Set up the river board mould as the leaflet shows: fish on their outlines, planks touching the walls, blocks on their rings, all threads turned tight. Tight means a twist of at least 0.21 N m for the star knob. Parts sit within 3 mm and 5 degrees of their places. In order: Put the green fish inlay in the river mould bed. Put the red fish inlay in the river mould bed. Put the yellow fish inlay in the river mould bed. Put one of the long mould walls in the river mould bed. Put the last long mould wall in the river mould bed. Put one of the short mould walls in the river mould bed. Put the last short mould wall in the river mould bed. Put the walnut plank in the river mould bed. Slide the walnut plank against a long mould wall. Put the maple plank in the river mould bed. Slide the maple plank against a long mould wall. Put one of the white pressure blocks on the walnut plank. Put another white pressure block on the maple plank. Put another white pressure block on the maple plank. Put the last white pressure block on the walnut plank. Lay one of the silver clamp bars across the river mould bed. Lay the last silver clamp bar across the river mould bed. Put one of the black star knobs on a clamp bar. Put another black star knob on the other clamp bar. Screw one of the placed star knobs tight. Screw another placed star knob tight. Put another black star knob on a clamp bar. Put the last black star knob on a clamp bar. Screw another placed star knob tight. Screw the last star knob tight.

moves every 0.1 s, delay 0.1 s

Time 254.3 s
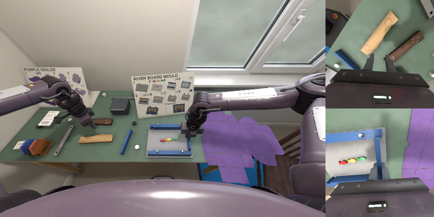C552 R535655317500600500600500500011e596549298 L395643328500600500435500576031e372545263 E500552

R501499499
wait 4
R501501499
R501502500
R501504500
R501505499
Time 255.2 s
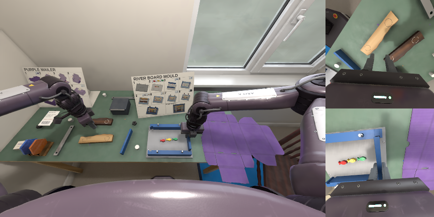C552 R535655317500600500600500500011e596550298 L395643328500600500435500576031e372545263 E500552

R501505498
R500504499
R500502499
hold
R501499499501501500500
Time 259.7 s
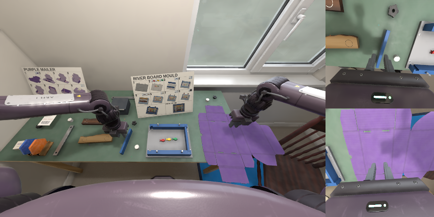C552 R599643328500600500600500500022e623545263 L439654315500600500600500490023e384549284 E500552

L503508498501506499500
hold
L500500499500500500500
hold
L499500499
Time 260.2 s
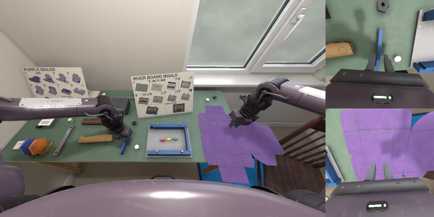C552 R599643328500600500600500500022e623545264 L440658314500600500598500482023e385550284 E500552

L499500499
hold
L499499499
R498499499 L498500499
hold
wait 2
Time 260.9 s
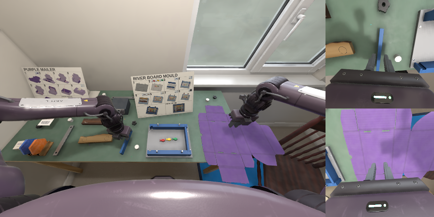C552 R599643328500600500600500500022e623545264 L440658314500600500598500482023e384550284 E500552

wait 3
L499504498500501500500
L498510498
L498515498500501500500
L499516499
L500516499e502511503
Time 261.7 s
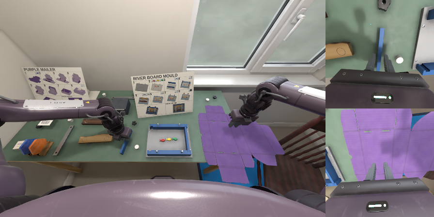C552 R599643328500600500600500500022e623545264 L440663314500600500598500481023e385553285 E500552

L500514499e501516500
L499509499
L499504499
hold
L500500499
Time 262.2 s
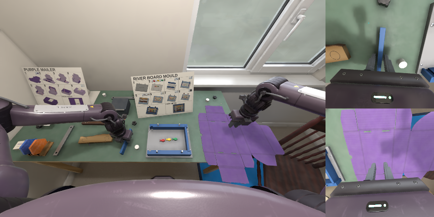C552 R599643328500600500600500500022e623545264 L440669314500600500598500481023e385557285 E500552

L500500499500500500476
hold
hold
hold
hold
hold
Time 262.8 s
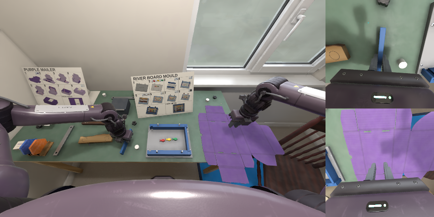C552 R599643328500600500600500500022e623545264 L440669314500600500598500481011e386557285 E500552

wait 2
L499496499
L500491499
L503481500500499500500
L509471500
L522466501500497500500
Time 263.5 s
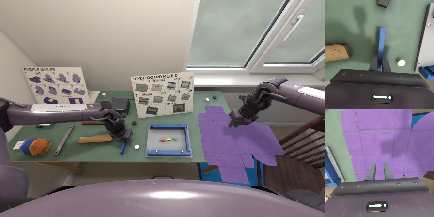C552 R599643328500600500600500500022e623545264 L441663314500600500598500481011e385554285 E500552

L535468501500495500500
L546478502500494500500e531493529
L552487503500493500500e540498533
L551495502500492500500e542503530
L545499501500493500500
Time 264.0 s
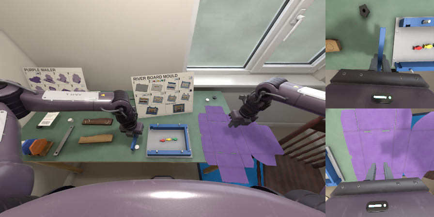C552 R599643328500600500600500500022e623545264 L463651316500600500600500492011e401552299 E500552

L535502501500495499500
L525506501500497499500
L514507500500498499500
L506506500
hold
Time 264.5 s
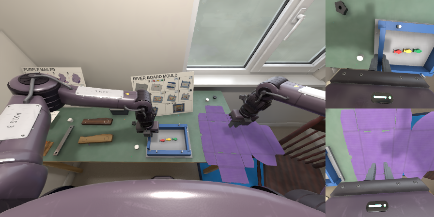C552 R598643328500600500600500500022e623545263 L478653317500600500600500500011e412555304 E500552

hold
hold
hold
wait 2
L499501498501499501500
L499503498
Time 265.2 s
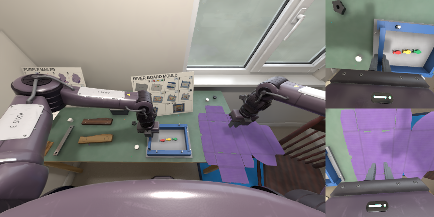C552 R598643328500600500600500500022e623545263 L478654317500600500600500500011e412555304 E500552

L499504498
L499505499
L499505500
L499504500
hold
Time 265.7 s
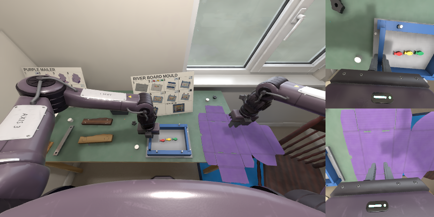C552 R598643328500600500600500500022e623545263 L478657317499600500600501500011e413557304 E500552

hold
hold
L499507499
L499514499
L499518498
L499517499
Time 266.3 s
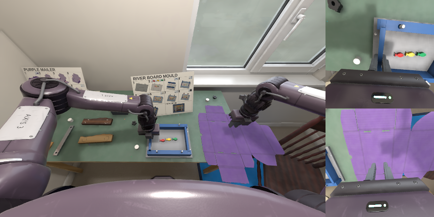C552 R598643328500600500600500500022e623545263 L478662316499600500600501500011e414560304 E500552

L499512499
L500505500
L499502499
hold
hold
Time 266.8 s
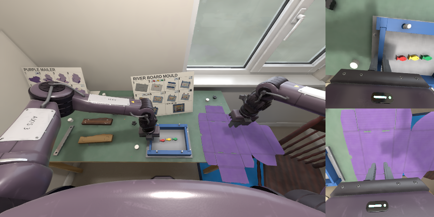C552 R598643328500600500600500500022e623545264 L478666317500600500600500500011e414562305 E500552

L499501499500500500511
hold
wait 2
L499501498
hold
hold
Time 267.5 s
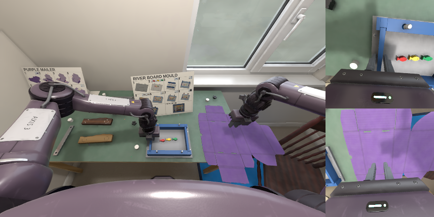C552 R598643328500600500600500500022e623545263 L478666316499600500600501500022e414562304 E500552

hold
hold
L499495500
L499489499501500500540
L498480499
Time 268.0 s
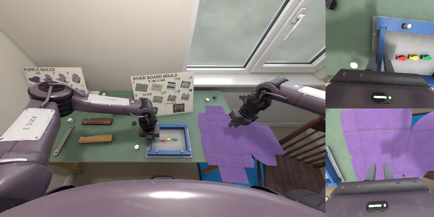C552 R598643328500600500600500500022e623545263 L478664316499600500600501500022e414561304 E500552

L496473501500502500500e495482500
L486477504499506500500
L474487507500511500500
L459495512500517500500
L449498516500523500500
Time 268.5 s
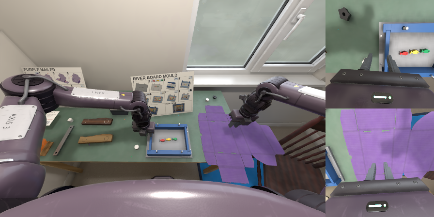C552 R598643328500600500600500500022e622545264 L467655320499600501599501484057e404553300 E500552

L443499517500525500500
L442499518500525500500
L443499518500526500500e476489480
L443499518500526500500e481489482
L442499518500526500500
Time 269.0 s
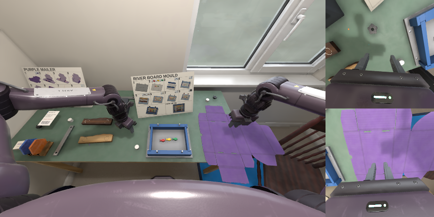C552 R599643328500600500600500500022e623545263 L437655330500600500580500440062e388547288 E500552

L442499518500526500500e485500484
L443499518500526500500e486503485
L442500517500526500500e489506488
L442500518500526501500e495506494
R500499499 L443500518500526501500
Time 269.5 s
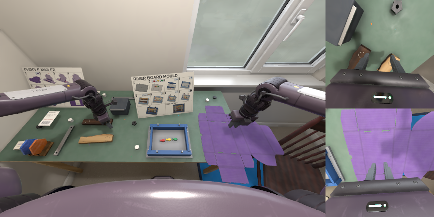C552 R599643328500600500600500500022e623545264 L405655340500600500542500409062e381549280 E500552

L446503517500525500500
L450507516501523500500
L461515512501518501500
L471519508500514501500
L483514505500508500500
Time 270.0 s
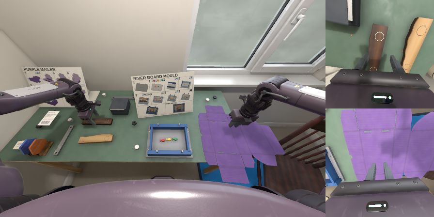C552 R599642328500600500600500500022e623545263 L381661348500600500505500400062e384551284 E500552

L492507502501504500500
L498503499
hold
hold
hold
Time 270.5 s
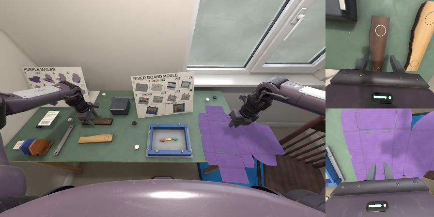C552 R599643328500600500600500500022e623545263 L378663349500600501501501400062e385553285 E500552

hold
hold
hold
L501498499
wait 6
L504503501
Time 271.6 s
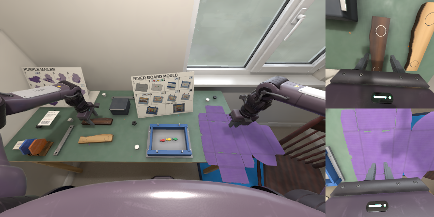C552 R599643328500600500600500500022e623545263 L379663349500600501501501400062e385552284 E500552

L508507503499501500500
L510509504499502500500
L509509504
L505508502
L501507499
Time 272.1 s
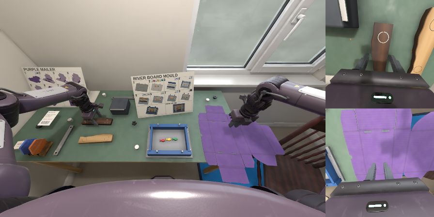C552 R599643328500600500600500500022e623545263 L382668351500600499500499400062e389556288 E500552

L500505499
L500503499
hold
L500500499
L500499499500501500476
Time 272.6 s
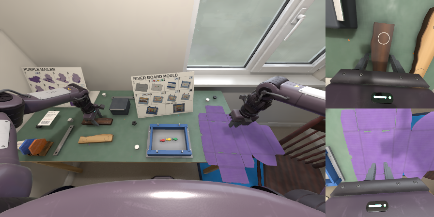C552 R599643328500600500600500500022e623545263 L383670351500600500500500400062e389557289 E500552

hold
L500499499
hold
hold
hold
